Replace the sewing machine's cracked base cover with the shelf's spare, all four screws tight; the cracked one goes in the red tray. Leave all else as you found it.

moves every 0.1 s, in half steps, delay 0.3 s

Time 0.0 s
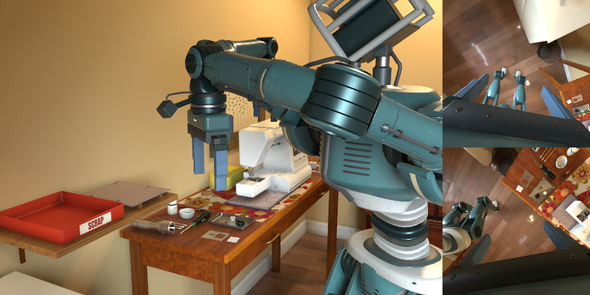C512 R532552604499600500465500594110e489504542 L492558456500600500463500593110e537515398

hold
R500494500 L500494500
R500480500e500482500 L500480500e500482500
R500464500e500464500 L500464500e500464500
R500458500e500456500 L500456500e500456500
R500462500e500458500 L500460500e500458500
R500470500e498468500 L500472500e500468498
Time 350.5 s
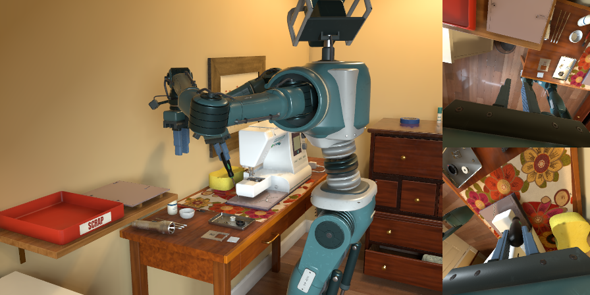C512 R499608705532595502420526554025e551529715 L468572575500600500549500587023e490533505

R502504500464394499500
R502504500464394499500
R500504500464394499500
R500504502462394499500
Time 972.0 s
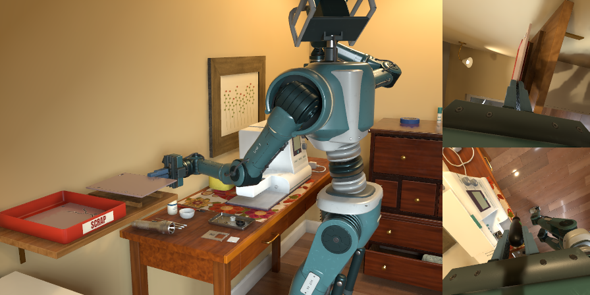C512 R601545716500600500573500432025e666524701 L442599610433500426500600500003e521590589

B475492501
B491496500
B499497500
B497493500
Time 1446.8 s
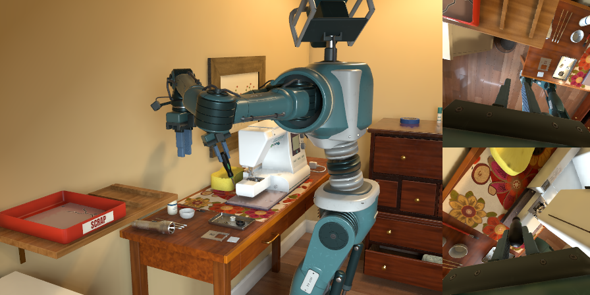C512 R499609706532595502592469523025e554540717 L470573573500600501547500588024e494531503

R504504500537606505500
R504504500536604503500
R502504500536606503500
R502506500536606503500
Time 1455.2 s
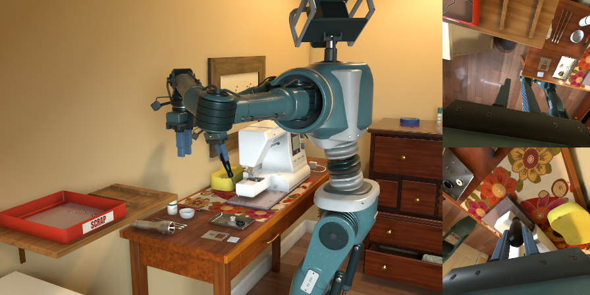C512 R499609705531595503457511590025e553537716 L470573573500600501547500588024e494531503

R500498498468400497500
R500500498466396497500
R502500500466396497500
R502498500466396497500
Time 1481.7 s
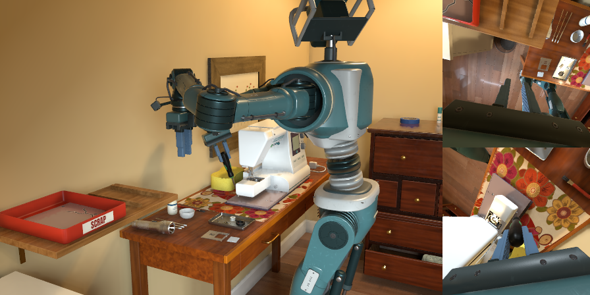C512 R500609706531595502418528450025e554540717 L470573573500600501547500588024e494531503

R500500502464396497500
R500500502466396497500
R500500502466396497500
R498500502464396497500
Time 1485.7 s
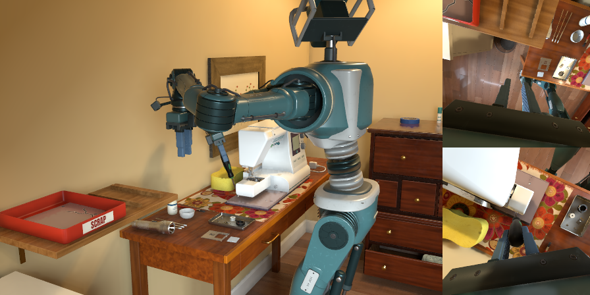C512 R500609706532595502495504400025e554541717 L470573573500600501547500588024e494531503

R500506500536606503500
R500506500536606503500
R500506500536604503500
R500506502536604503500e496494498
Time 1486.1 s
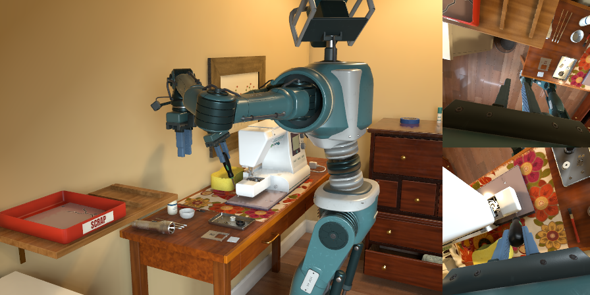C512 R500609705531595502427526437025e554540717 L470573573500600501547500588024e494531503

R500506502536606503500
R500506502536606503500
R502506502536604503500
R502506502536604503500
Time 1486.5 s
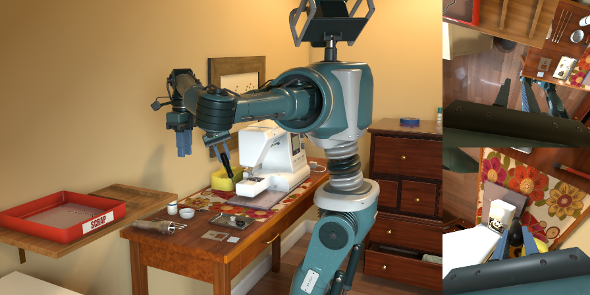C512 R499609705532595503405531504025e554540716 L470573573500600501547500588024e494531503

R502504502534598503500
R500500502520562502500
R500498502504516500500
R502496502486462499500
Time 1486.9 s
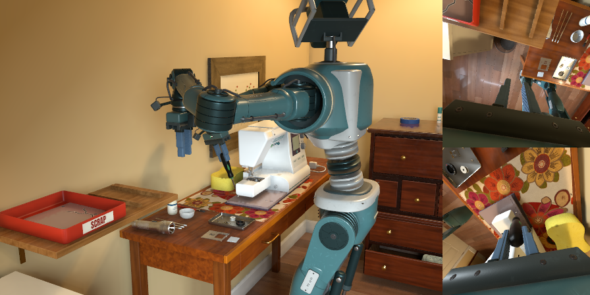C512 R499609705531595503446516582025e553539716 L470573573500600501547500588024e494531503

R502496500474418496500
R500498498468400497500
R500500498466396497500
R502500500464396497500
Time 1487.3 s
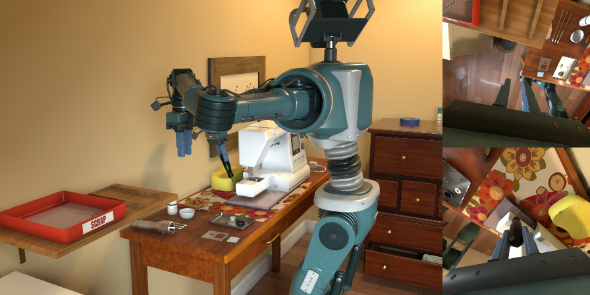C512 R499609706531595502443517580025e554539717 L470573573500600501547500588024e494531503

R502498500464396497500
R500498500466396497500
R500500500466396497500
R502500500464396497500
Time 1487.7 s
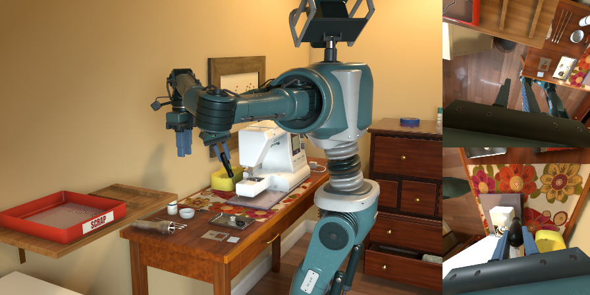C512 R500609705532595502406531510025e554540717 L470573573500600501547500588024e494531503

R502500502464396497500
R500500502464396497500
R500500502464396497500
R500498500466396499500
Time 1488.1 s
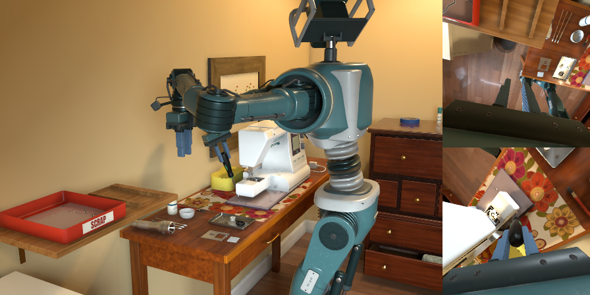C512 R500609706532595502429525434025e554540717 L470573573500600501547500588024e494531503

R500498502466396499500
R498500502464396497500
R498500502464396497500
R498500500464396497500
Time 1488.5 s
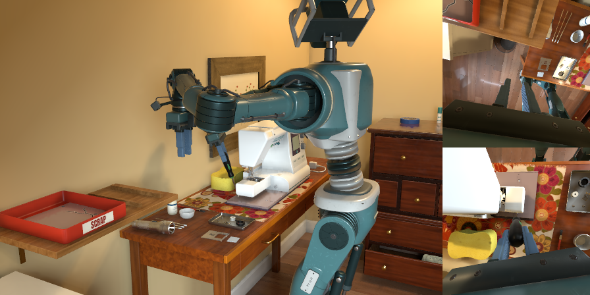C512 R500608706531595503499503400025e555541717 L470573573500600501547500588024e494531503

R500500502466396497500e496494498
R500500500466396497500
R498498500466396497500
R498500500464396497500
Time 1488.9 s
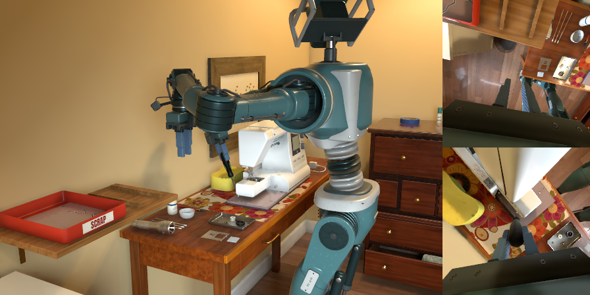C512 R500609706531595502562481424025e555541717 L470573573500600501547500588024e494531503

R498500500464396497500
R498500500466396497500
R498500498466396497500
R498500498464396497500
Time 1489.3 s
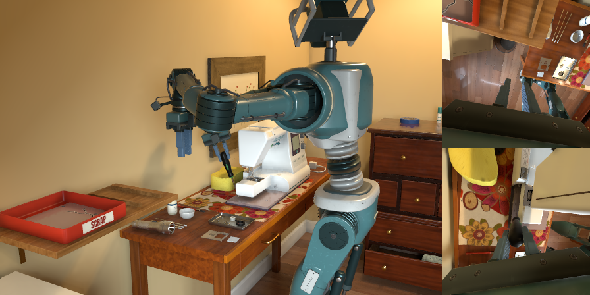C512 R499609706531595502595468507025e554541717 L470573573500600501547500588024e494531503

R498500498464396497500
R500500498466396497500
R500502498468404497500
R500504500480440498500
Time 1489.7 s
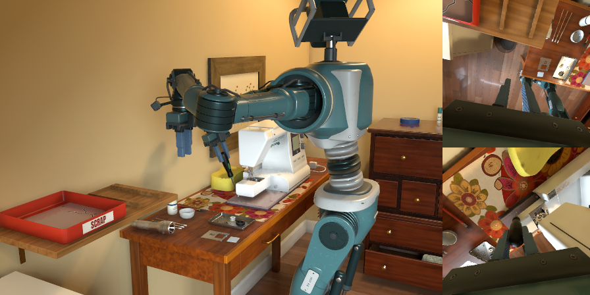C512 R499609706531595502566477571025e554541716 L470573573500600501547500588024e494531503

R502506500492478499500
R502506500
hold
hold
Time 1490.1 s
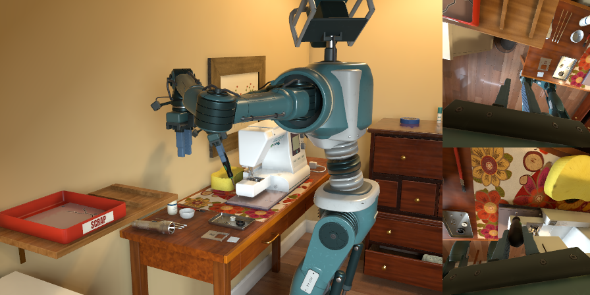C512 R499609706532595502508495600025e554542716 L470573573500600501547500588024e494531503

R502504500516544503500
R502504502530588503500
R502504504534604503500
R502504502536606503500
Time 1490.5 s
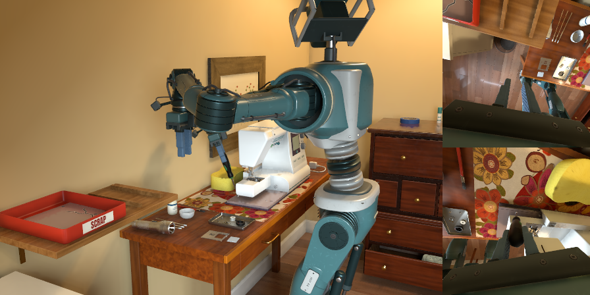C512 R499609706532595503519491598025e554542716 L470573573500600501547500588024e494531503

R502504502536606503500
R502504502536604503500
R502504502536606503500
R504504502536606503500e504494504
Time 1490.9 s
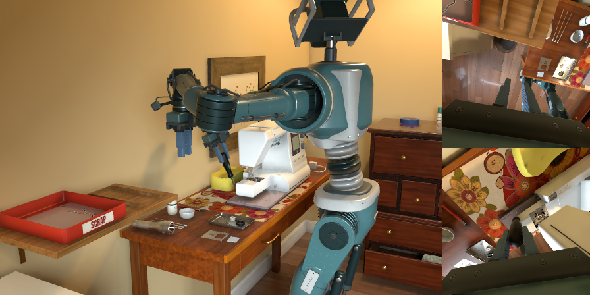C512 R499609706532595502581472552025e554542716 L470573573500600501547500588024e494531503

R504504502537606505500
R504504500536606503500
R502504500536606503500
R502504500536606503500
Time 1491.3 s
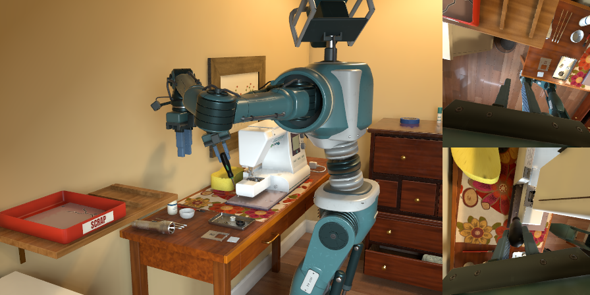C512 R499609706532595502593469482025e554542716 L470573573500600501547500588024e494531503

R502504500536606503500
R502504500536606503500
R502504500536606503500
R502504500536606503500
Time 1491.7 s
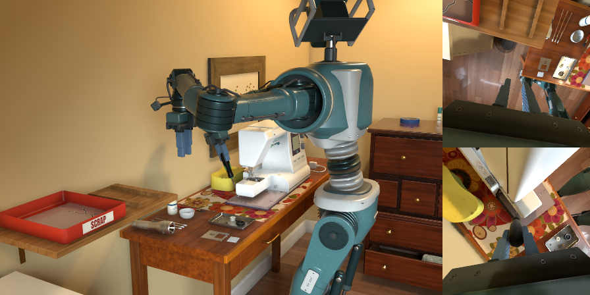C512 R500609706532595502543488410025e554541717 L470573573500600501547500588024e494531503

R502504500536604503500
R502504500536604503500
R502506500536606503500e500494500
R500506500536606503500
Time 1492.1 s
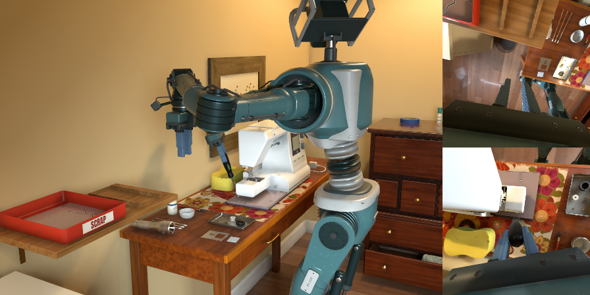C512 R500609706532595502466514407025e554541717 L470573573500600501547500588024e494531503

R500506500536604503500
R500506500536604503500
R500506502536606503500
R500506502536606503500
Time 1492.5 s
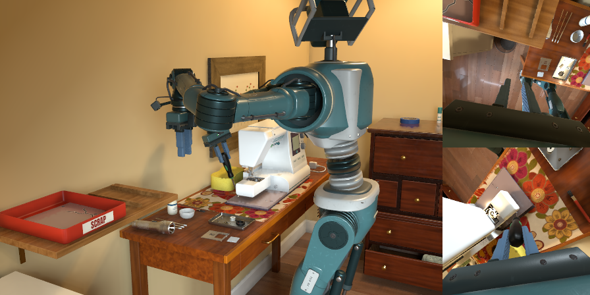C512 R500609705532595502416529454025e554540717 L470573573500600501547500588024e494531503

R502506502536604503500
R502506502536604503500
R500506502536606503500
R500504502534598503500
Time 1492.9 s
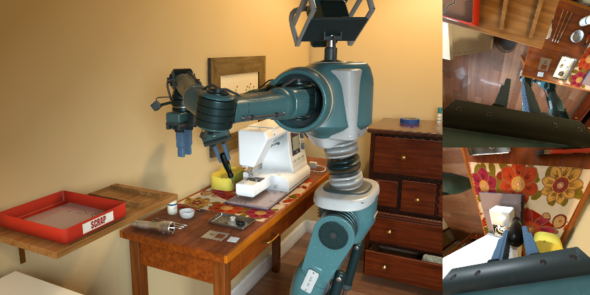C512 R499609705532595503415527544025e554540716 L470573573500600501547500588024e494531503

R502500502520562502500
R502498502504516502500
R502496500486460499500
R500498500474418496500
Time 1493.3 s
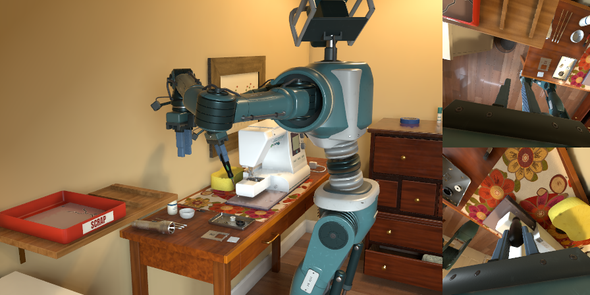C512 R499609706531595502460511591025e554540716 L470573573500600501547500588024e494531503

R500498500468400497500
R500498498466396497500
R502498498466396497500
R502500500466396497500
